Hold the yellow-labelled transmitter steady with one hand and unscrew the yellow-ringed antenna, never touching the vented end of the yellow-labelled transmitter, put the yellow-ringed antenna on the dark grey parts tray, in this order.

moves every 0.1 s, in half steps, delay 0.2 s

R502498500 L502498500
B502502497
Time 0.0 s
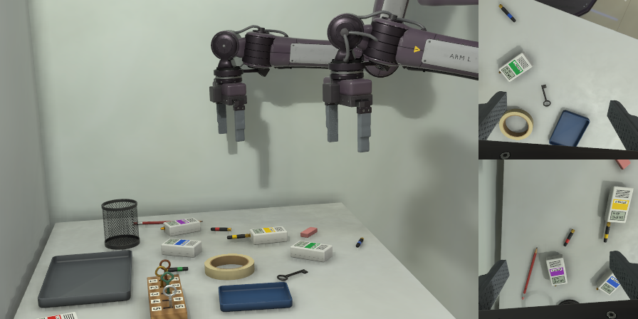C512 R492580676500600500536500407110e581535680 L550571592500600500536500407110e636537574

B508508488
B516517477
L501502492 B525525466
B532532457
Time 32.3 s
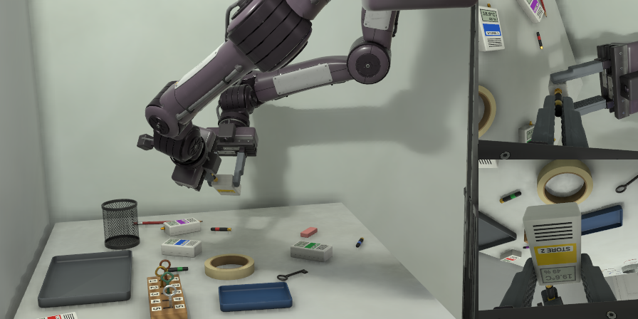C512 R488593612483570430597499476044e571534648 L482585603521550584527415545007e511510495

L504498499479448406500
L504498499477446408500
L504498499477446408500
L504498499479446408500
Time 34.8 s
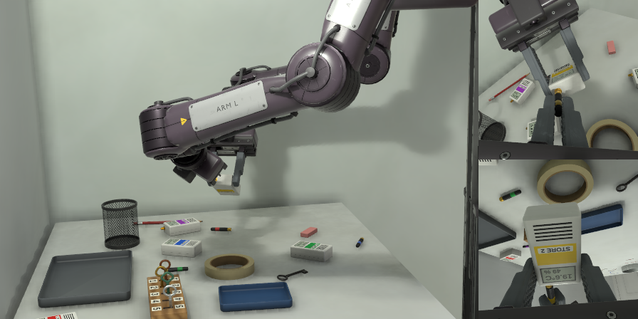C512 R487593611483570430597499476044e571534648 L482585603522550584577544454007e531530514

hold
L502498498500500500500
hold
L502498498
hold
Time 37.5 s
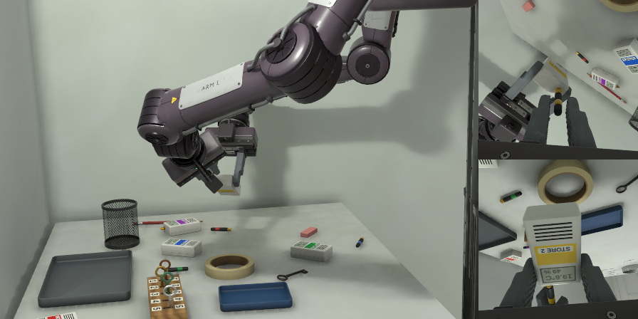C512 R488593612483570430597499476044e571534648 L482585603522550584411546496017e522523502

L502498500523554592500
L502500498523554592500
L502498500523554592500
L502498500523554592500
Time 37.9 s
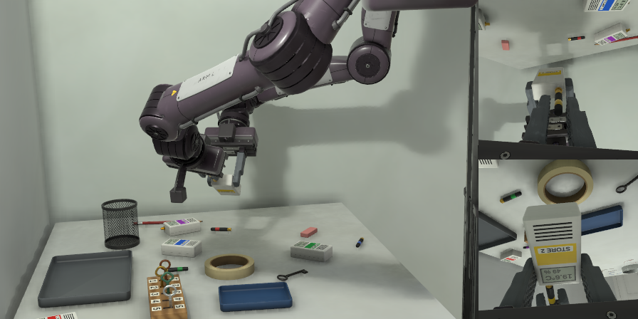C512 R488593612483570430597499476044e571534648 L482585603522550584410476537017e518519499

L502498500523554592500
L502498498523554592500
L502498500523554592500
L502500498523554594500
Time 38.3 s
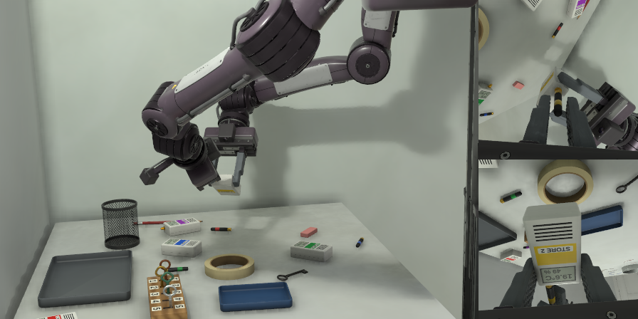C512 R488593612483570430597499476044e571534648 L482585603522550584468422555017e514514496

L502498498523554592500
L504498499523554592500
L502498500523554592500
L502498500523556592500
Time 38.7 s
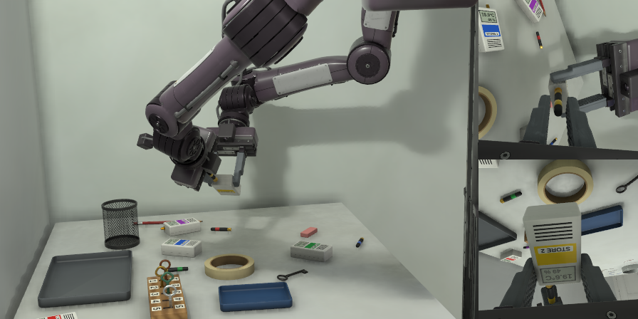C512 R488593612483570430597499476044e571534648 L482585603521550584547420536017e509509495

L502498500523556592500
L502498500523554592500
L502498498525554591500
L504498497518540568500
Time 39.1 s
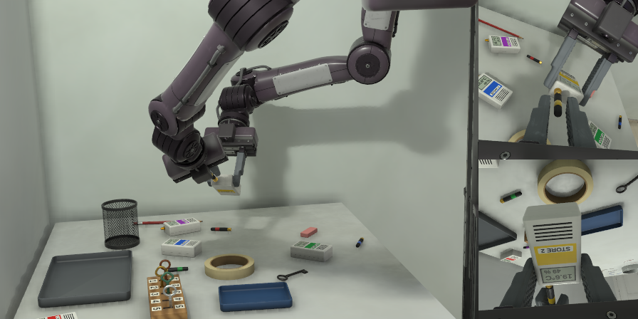C512 R488593612483570430597499476044e571534648 L482585603522550584595470493017e505503495

L502498500508518531500
hold
L502498500500500500483
hold
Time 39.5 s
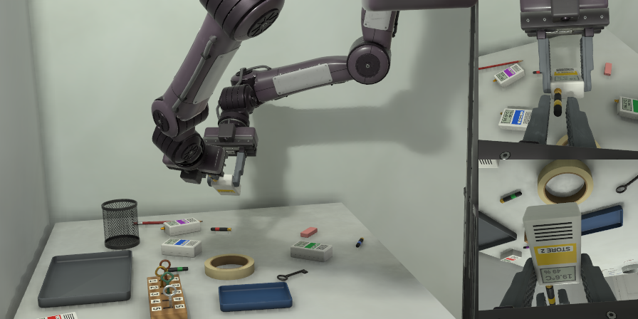C512 R488593612483570430597499476044e571534648 L482585603522549584595511469017e502499496

hold
hold
hold
hold
L502500500500498498500
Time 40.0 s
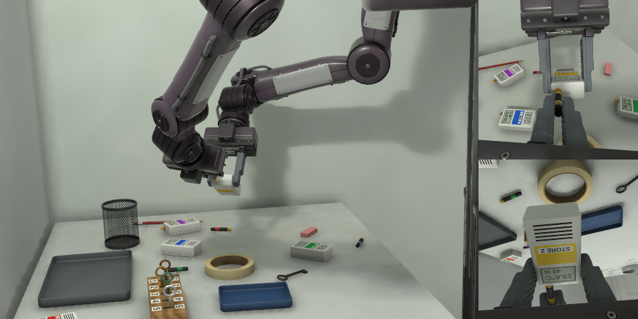C512 R488593612483570430597499476044e571534648 L482585603522550584595511469007e502499496

L502500500494484475500
L502498500483464438500
L502498498478450416500
L504500497477446410500
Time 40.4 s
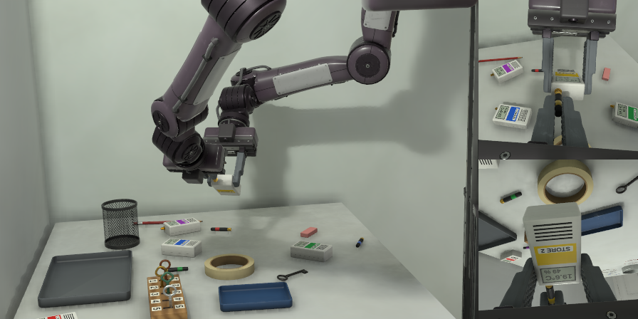C512 R488593612483570431597499476044e571534648 L482585603522549584597496478007e503500495

L504500497477446408500
L502500500477446408500
L504500499477446408500
L504498499477446408500
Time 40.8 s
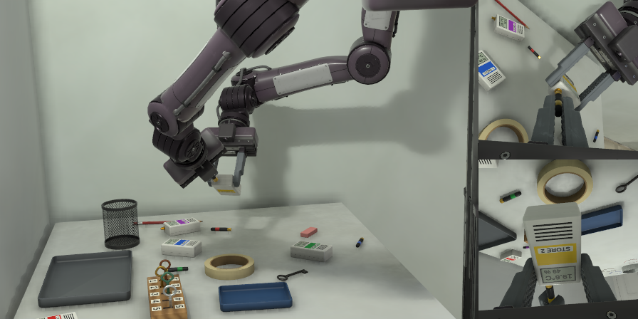C512 R488593612483570430597499476044e571534648 L482585603521550584572434521007e507505494

L504498499477446408500
L504498499477446408500
L504498499477446406500
L504498499479446406500
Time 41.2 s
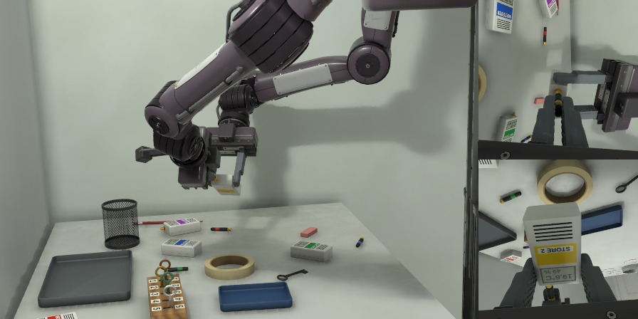C512 R488593612483570430597499476044e571534648 L482585603521550584499414552007e511511495

L504498499479448408500
L504498499479448408500
L504498501477446408500
L504498501477446408500
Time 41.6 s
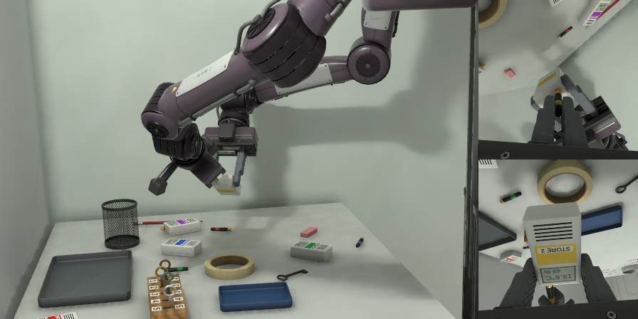C512 R488593612483570431597499476044e571534648 L482585603521550584427452548007e516516497

L504498499479446408500
L502498500479446408500
L502498500479446408500
L502498500479446408500
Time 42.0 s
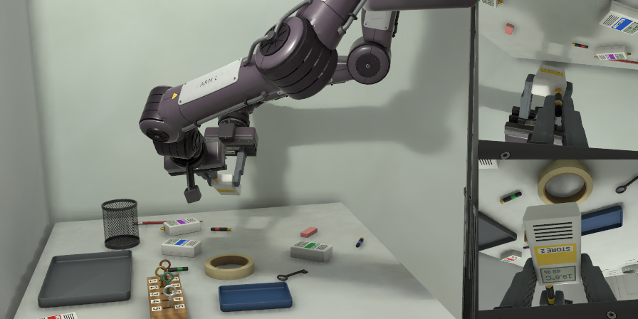C512 R488593612483570431597499476044e571534648 L482586603521550584403521512007e520521500

L502496500479446408500
L502496498477446408500
L502496498477446408500
L501496496479444408500
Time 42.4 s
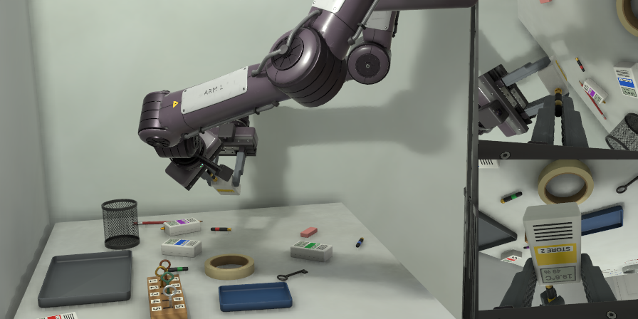C512 R487593612483570431597499476044e571534648 L482585603522550584443576469007e524524504

L501496496479444408500
L501496496477446408500
L502496498477446408500
L501498496477446408500
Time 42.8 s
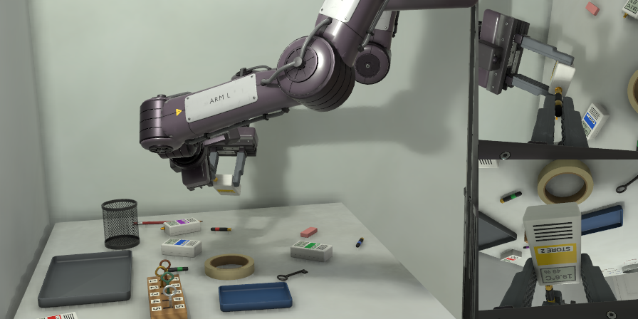C512 R488593612483570430597499476044e571534648 L482585602522549584521582446007e528527508

L502498498484460432500
L502498498494482471500
hold
L502498498500500500500
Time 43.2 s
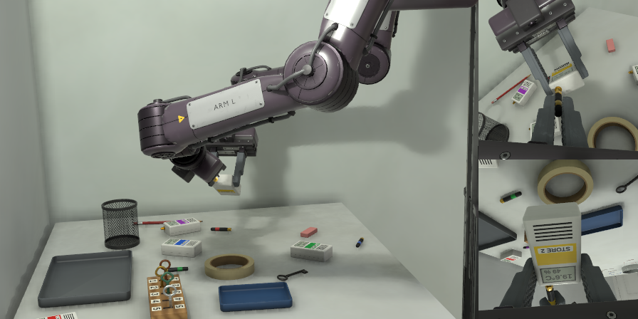C512 R488593612483570430597499476044e571534648 L482585602522549584576546454007e530529512

hold
hold
L501494494
L498488484
R504498501502504500500 L495486477501506518500
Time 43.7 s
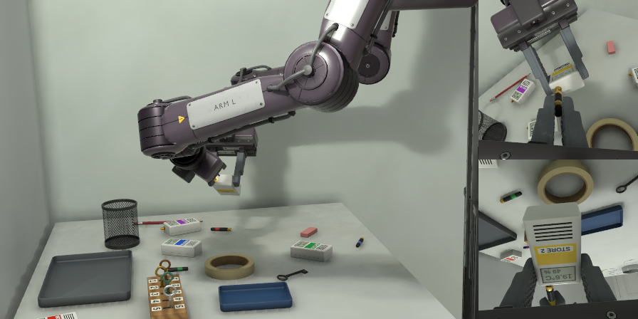C512 R488593612483570430597499476044e571534648 L482585602522549584577545454007e530529513

R507498507504510497500e515500506 L492486475504516546500
R510496515505516495500e524498515 L485490480506526570500
R511494521507520493500e529496520 L472492490504534586500
R511496523509524491500e532494524 L461496497499538593500
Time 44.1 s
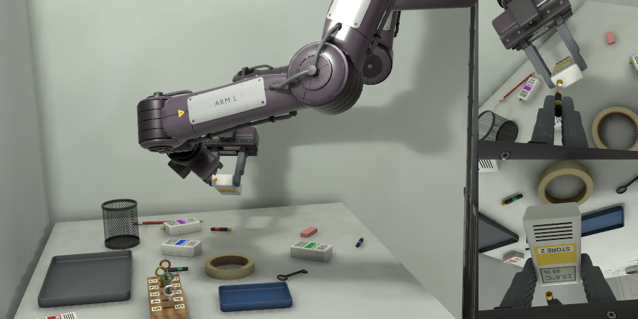C512 R488593613482571432596499473044e573534648 L480582598518551584565557451007e532529508

R511496523509524491500e534494525 L456500502495540596500
R513496522507524493500e532492526 L456500504491542596500e484486474
R513496522507522493500e531492518 L458500504487542595500e482484474
R513494520507522493500 L458502504481542594500
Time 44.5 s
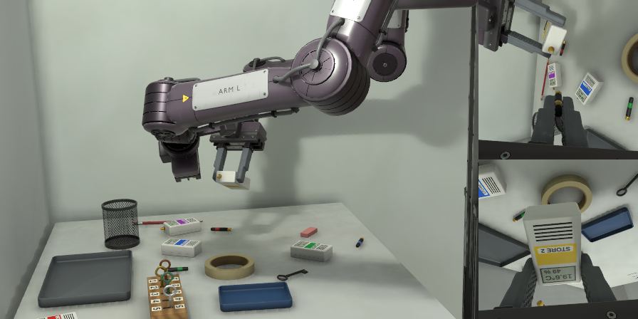C512 R490592618475576440590495456044e581533653 L472582597504559581499581441007e531528502

R513494520509524491500 L458502506477544592500
R515496522509524491500 L460500506471546591500
R513496522509522493500 L458500504466546588500
R513496522507524493500 L458500504459546585500
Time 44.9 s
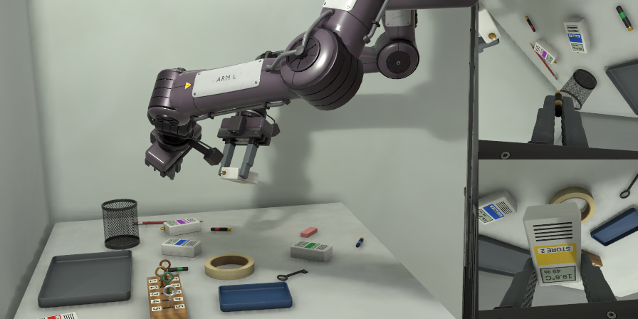C512 R493592623471581450580493441044e588532655 L462582598485565574431547445007e528524497

R515496522507524491500 L458500504455546583500
R516496524509524491500 L460500504451548580500
R514494524509522493500 L460500502446548574500
R515494522509522493500 L460500502441548571500
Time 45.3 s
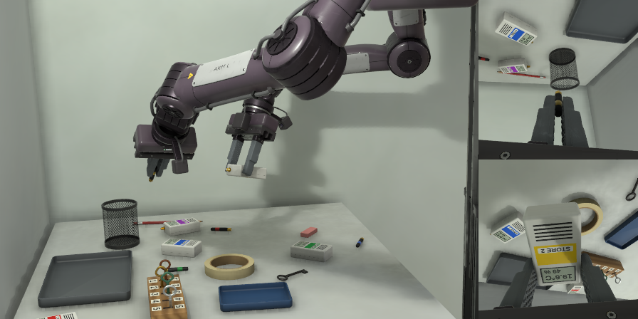C512 R496591628468586460568491427044e594532654 L453583600465569563406478473007e521520495

R513496522509524491500 L460500504439550567500
R515496522509524491500 L460498504434550564500
R515496522509522491500 L458498504430548560500e446456544
R515494522507522493500 L460498502427550557500
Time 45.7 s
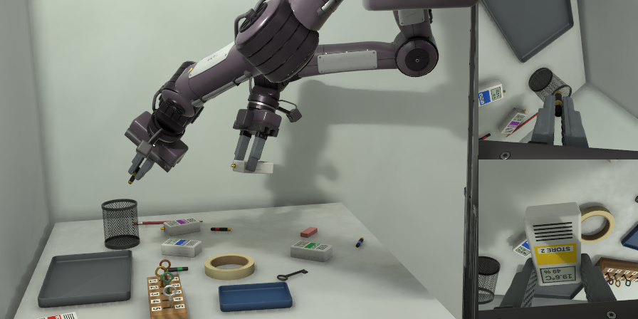C512 R498590633467590472553493415044e597531653 L443583601448570549432431527007e512513499

R516494524507524493500 L458498502422550551500
R518494524509524491500 L460498504420548546500
R517496522509524491500 L460496504419548542500
R515496518507520493500 L464496503428542534500
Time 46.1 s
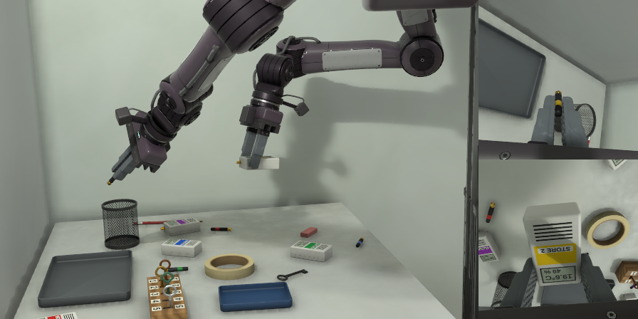C512 R501589639469594483537495407044e600531652 L433583602433567533483443581007e501504510

R512496512507516493500 L474496502443530524500
R507498507505512495500 L486498500465518513500
R504498501
L501498496498502500500
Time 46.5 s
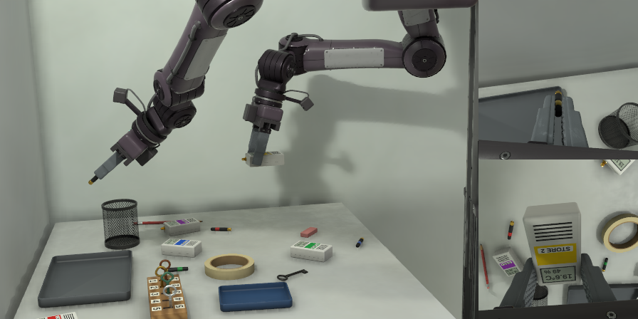C512 R504589643473596493521499402044e601532649 L425583603424562520521494598007e496496524

L503498495500500500500
hold
R502502498e493506495 L504502499
R502512498e493516493 L502510500e501512506
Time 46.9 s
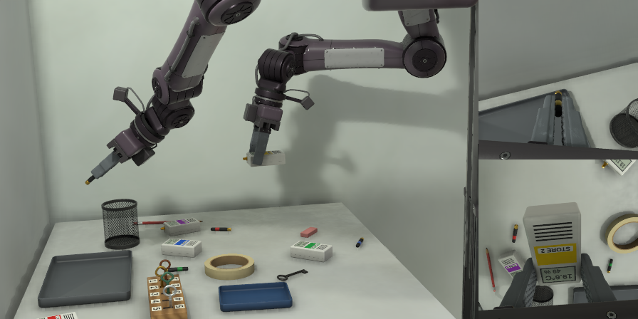C512 R505589644474596494519499402044e601532649 L424583603424562519525501597007e496495525

R502524498e493528497 L502524498e501524506
R502534498e494538499 L501536496e501538504
R502544498e496542503 L502544498e503546506
R502550498e499540506 L502550498e505548507
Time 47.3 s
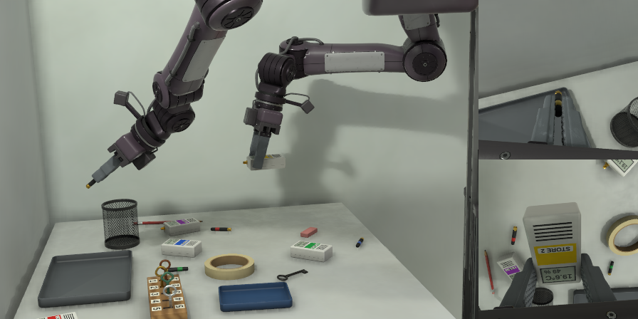C512 R505592644474596494519499402044e601535649 L424586603424562519524500597007e496498526

R502546498e497540505 L504544497e503546506
R502540498e496542501 L504538499e501542504
R502538498e494542499 L502536498e501540504
R502538498e494542499 L502538498e501542504
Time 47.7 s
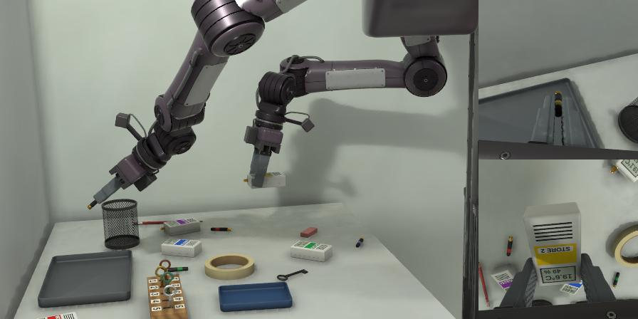C512 R504602644474596494519499402044e601543650 L425597603424562519524500597007e496508526

R502538498e494542499 L502538498e501542504
R502538498e494542499 L502538498e501542504
R502538500e494542499 L502536498e501542504
R502536500e494542499 L502536498e500542502
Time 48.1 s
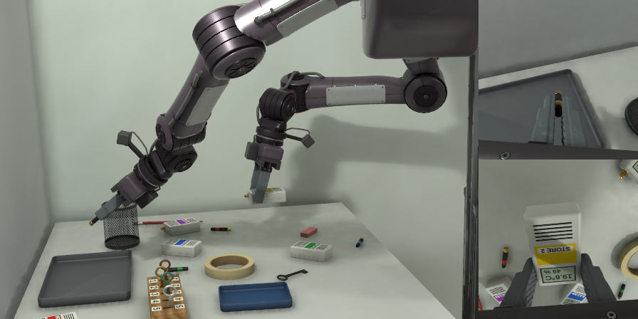C512 R504611644474596494519499402044e601552650 L425606603424562519524500597007e496517527

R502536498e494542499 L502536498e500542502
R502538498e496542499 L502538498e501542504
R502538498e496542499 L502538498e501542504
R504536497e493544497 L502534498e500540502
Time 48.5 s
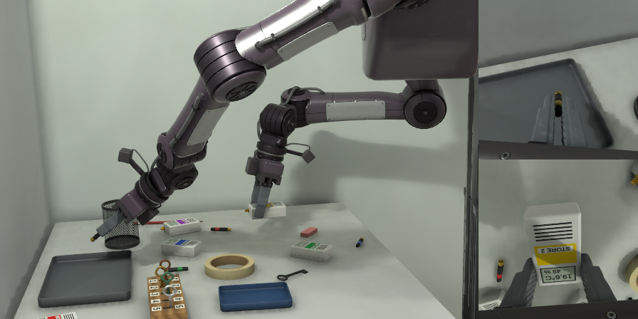C512 R504620644474596494519499402044e601561650 L425615603424562519524500597007e496526526

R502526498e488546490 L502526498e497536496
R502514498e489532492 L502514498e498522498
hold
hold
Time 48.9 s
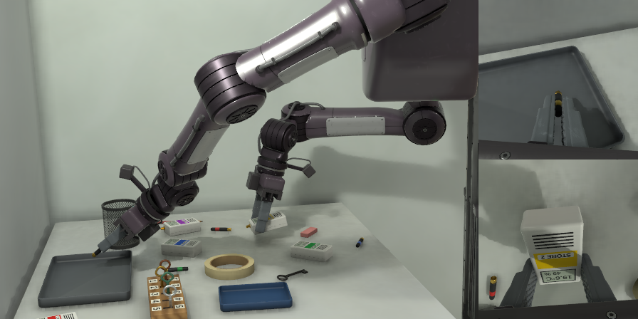C512 R505628644474596494519499402044e601571649 L425622603424562519524500597007e496534526

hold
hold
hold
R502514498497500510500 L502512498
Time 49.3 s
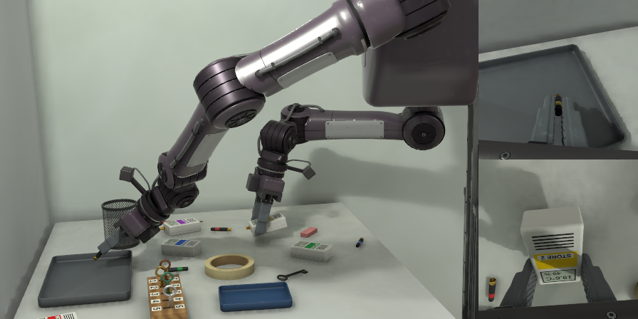C512 R505629644474596494519499402044e601572648 L425623603424562519524500597007e496535526

R501528496495500521500 L500522498
R502524500496500527500 L502520498
R500514500496500527500 L502512498500500502500
R500506500498500516500 L501508496
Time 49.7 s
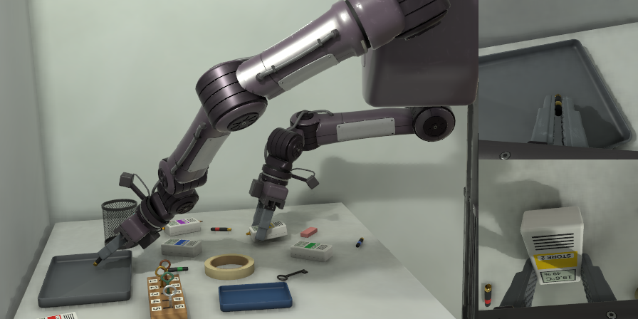C512 R505633643465593492519499402044e607568654 L424626603424562519524500597007e497536527

hold
hold
hold
R502498500
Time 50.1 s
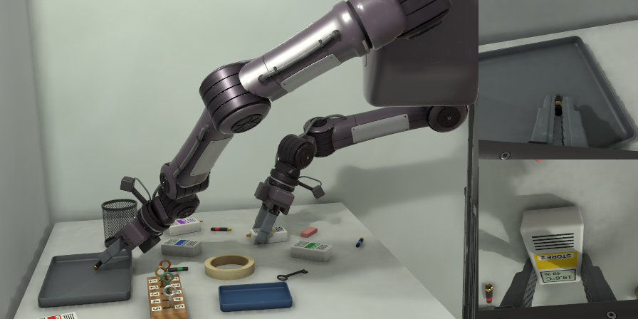C512 R504634644456589491519500402044e614564657 L424628602423562519524500597007e497538528

hold
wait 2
R502498498500500500524 L502498498500500500521
hold
hold
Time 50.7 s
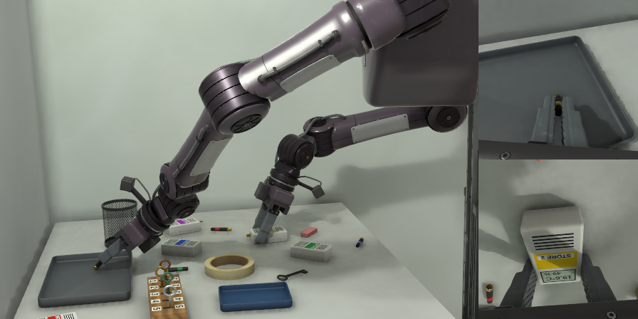C512 R504634644456589491519499402044e614564657 L424628603424562519524501597007e497538528

hold
hold
R500500498
R500498498 L502496498
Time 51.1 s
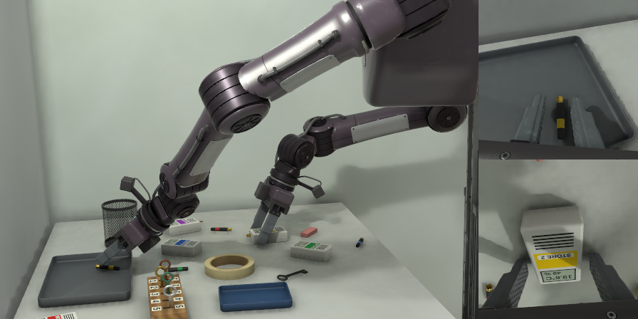C512 R504634644456589491519499402068e614564657 L424628603424562519524501597028e497538528

R502484498 L504480497
R504468497 L508456497
R502448498 L513434494
R497432496 L519418493
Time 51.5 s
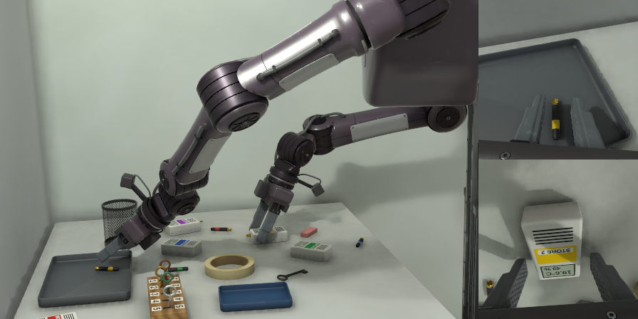C512 R504632644456589491519499402068e614564657 L425625603424562519524501597028e497537527

R491424495 L523412493
R487424494 L525412492
R485436496 L521424493
R488450498e454512517 L515438494
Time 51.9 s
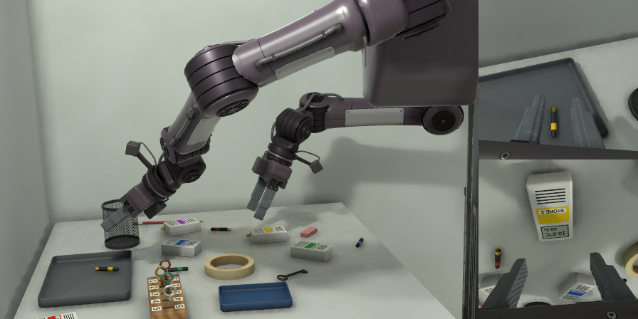C512 R503617643456589491519499402068e612565656 L429607602424562519524500597028e493529517

R494470499e469504525 L512464496
L506486497
hold
hold
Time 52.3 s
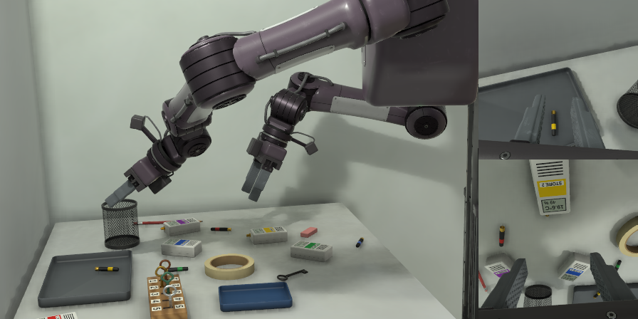C512 R501608643456589491519499402068e604567658 L432597601424562519524501597028e492526511

hold
hold
hold
hold
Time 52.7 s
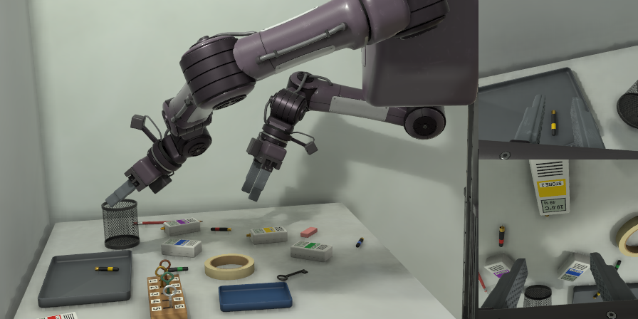C512 R501608643456589491519499402068e604568658 L432597601424562519524501597028e492526511

hold
hold
hold
hold
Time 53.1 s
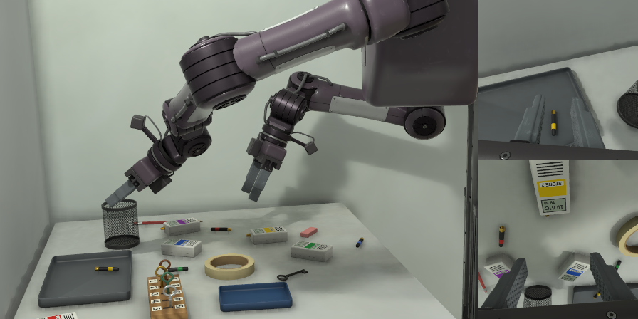C512 R501608643456589491519499402068e604568658 L432597601424562519524501597028e492526511

done
